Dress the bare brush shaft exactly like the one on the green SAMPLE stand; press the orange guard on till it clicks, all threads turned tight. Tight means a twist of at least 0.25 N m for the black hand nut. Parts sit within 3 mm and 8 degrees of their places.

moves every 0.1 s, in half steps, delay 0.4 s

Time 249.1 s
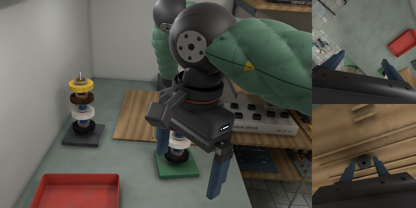C528 R526687562500600500488500401054e519539477 L518577337500600500439500579110e633539285

R502496499500500500460
R504496499500500500462
hold
hold
R503488501
R503476501
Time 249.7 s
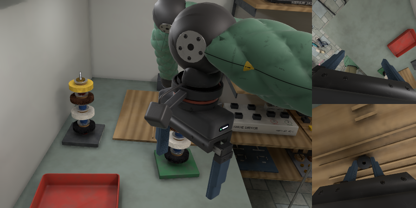C528 R526687562500600500488500401038e519539477 L518577337500600500439500579110e633539286

R502460499
R502446499
R502440499
R504448499
R504466501
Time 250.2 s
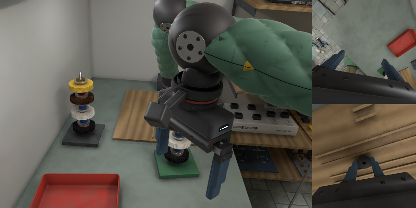C528 R526684562500600500488500401038e520537476 L518577337500600500439500579110e633539286

R502482499e501498491
Re499504498
hold
hold
hold
